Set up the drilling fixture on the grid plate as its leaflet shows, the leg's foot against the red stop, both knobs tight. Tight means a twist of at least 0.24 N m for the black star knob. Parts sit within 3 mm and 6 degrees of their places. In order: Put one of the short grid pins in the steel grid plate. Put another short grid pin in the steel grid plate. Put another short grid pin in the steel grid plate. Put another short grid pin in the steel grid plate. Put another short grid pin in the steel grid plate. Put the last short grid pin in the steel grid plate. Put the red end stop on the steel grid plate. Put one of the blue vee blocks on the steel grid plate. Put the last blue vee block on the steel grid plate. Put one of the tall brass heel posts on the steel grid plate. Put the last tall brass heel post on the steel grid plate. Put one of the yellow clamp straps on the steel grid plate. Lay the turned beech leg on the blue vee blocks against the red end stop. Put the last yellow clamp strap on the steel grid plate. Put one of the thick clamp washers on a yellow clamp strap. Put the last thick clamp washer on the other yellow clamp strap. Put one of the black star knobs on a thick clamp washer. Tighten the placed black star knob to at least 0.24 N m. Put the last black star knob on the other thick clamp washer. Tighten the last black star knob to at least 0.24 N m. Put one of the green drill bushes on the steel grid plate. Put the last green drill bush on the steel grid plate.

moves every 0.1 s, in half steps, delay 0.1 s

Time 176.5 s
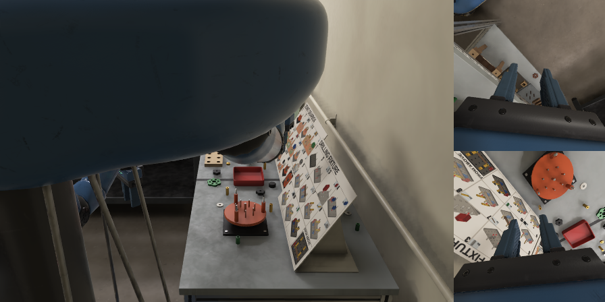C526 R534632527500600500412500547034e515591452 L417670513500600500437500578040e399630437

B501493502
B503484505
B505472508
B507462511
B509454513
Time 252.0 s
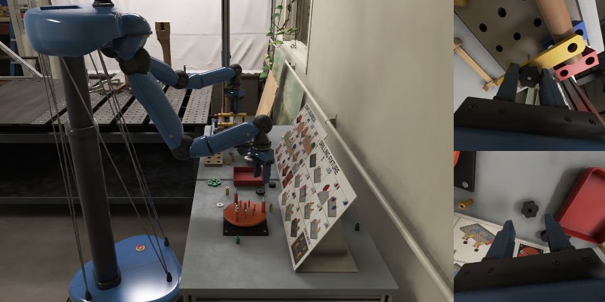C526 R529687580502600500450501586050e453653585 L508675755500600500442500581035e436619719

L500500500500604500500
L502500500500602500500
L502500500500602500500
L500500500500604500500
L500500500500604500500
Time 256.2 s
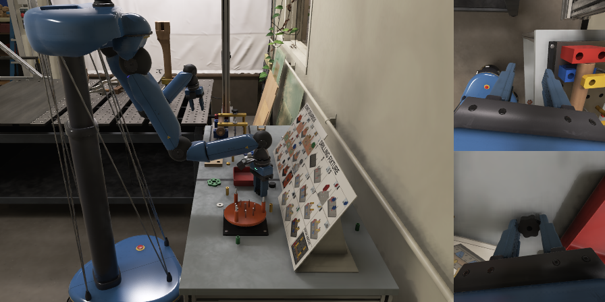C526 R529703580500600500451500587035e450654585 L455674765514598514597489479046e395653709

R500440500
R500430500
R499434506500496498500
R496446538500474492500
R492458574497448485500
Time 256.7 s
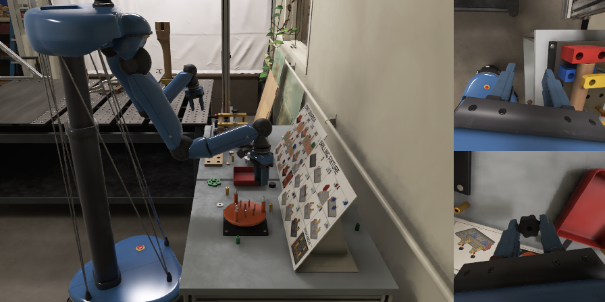C526 R529687582503600500447501585035e451653586 L455674765514598514597489479046e395653709

R489466600496430483500
R485468615497422485500
R484472621496418489500
R484474621494418490500
R484476621494418490500 L500500500
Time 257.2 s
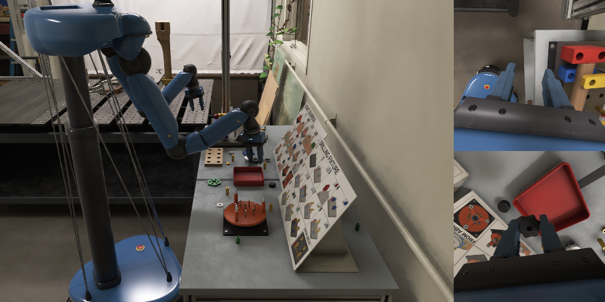C526 R525678612516599503405514529035e446655595 L455674765514598514597489479046e395653709

R484476621494418490500
R484476621493418492500
R482478621493418494500
R482478621493418496500
R482480621491418496500
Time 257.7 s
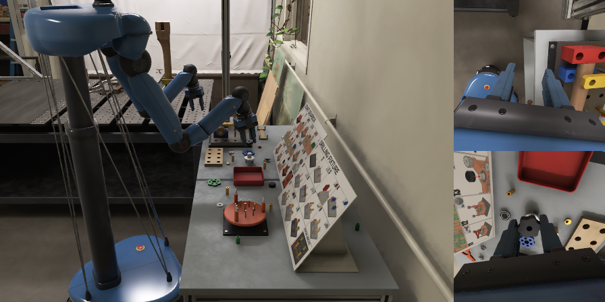C526 R520671646518598509415520452035e449652608 L455674765514598514597489479046e395653709

R480482620488418497500
R478484620488418499500
R478484618487418503500
R479486616484418507500
R477486616483416511500
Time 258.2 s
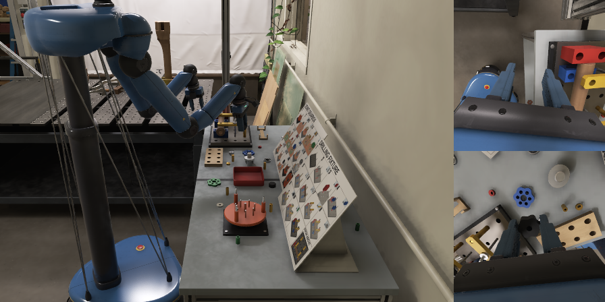C526 R514667679510599508477510403035e456640628 L455674765514598514597489479046e395653709

R477486616483416513500
R479486616488418508500
R482488613497422503500
R487488589502438500500
R491488561502456498500
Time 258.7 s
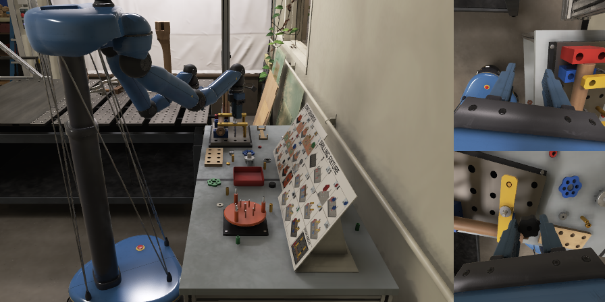C526 R508664711500600499551500414035e460617650 L455674765514598514597489479046e395653709

R497496532502476498500
R502504509
R502506498
hold
hold
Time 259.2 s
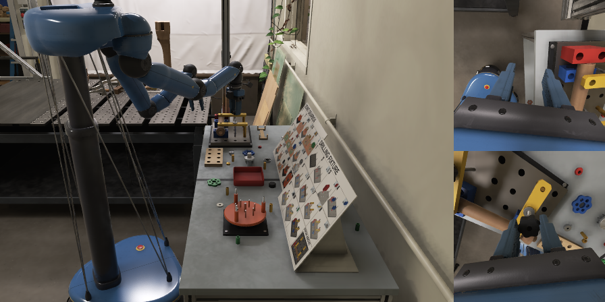C526 R507664717500600500564500423035e461613652 L455674765514598514597489479046e395653709

hold
R500512500
R500526500
R500526500
R500520500
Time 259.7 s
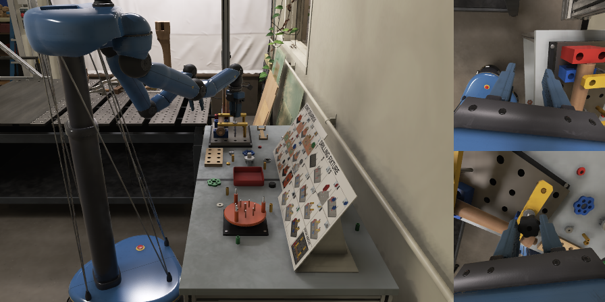C526 R507668717500600500564500423035e461614652 L455674765514598514597489479046e395653709

R498518500
R498518500
R500518500
R500516500
R500508500
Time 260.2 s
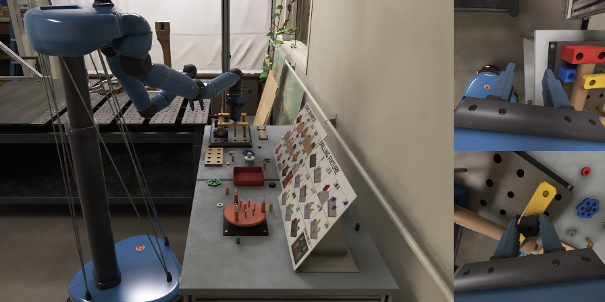C526 R507673717500600500564500423035e460614652 L455674765514598514597489479046e395653709

hold
R500506500
hold
R500506500500508500500
R500506500500546500500
R500506500500588500500
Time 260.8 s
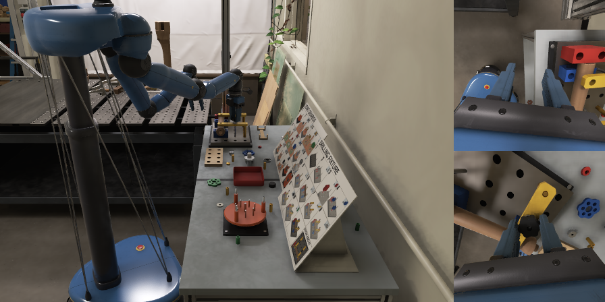C526 R507673717500600500558500418035e461613652 L455674765514598514597489479046e395653709

R500506500500604500500
R500506500500608500500
R500506500500608500500
R500506500500608500500
R500506500500610500500
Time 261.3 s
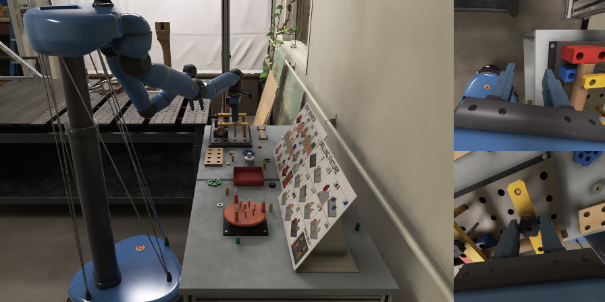C526 R507673717500600500463500407035e461613652 L455674765514598514597489479046e395653709

R500506500500610500500
R500506500500608500500
R500506500500608500500
R500506500500610500500
R500506500500610500500
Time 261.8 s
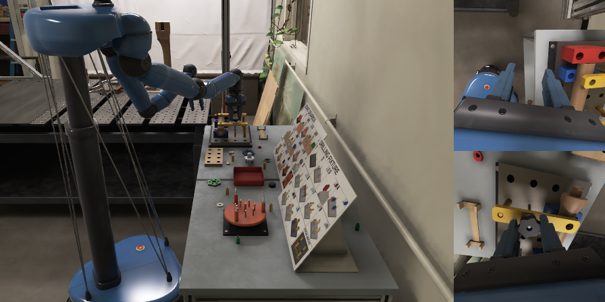C526 R507673717500600500401500485035e461613653 L455674765514598514597489479046e395653709

R500506500500608500500
R500506500500608500500
R500506500500610500500
R500506500500608500500
R500506500500608500500
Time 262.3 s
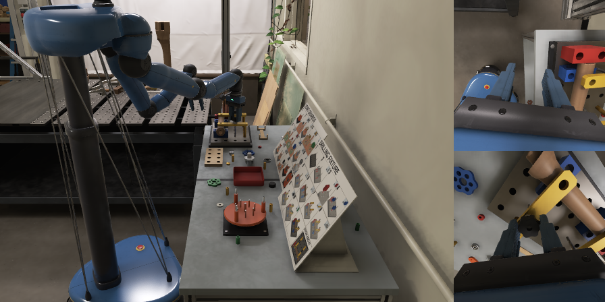C526 R507673717500600500437500578035e461613653 L455674765514598514597489479046e395653709

R500506500500608500500
R500506500500610500500
R500506500500610500500
R500506500500608500500
R500506500500608500500
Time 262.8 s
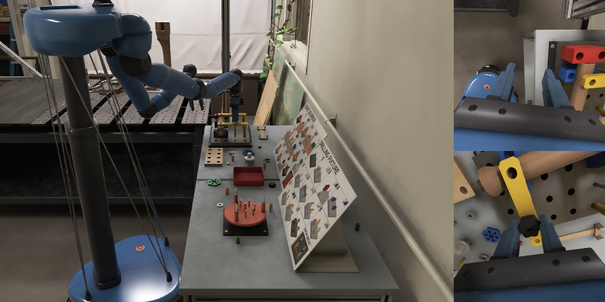C526 R507673717500600500535500594035e461613652 L455674765514598514597489479046e395653709

R500506500500610500500
R500506500500610500500
R500506500500608500500
R500506500500608500500
R500506500500608500500
